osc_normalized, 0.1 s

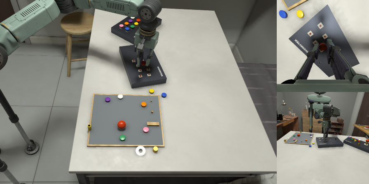R 811 63 82, 0 0 -100, -89 46 0, 20. Camera 649 -707 789, 13 64 -76, 99 -11 7

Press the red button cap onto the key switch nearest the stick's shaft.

[-0.002, 0.037, -0.002, -0.001, 0.000, -0.114, 0.82]
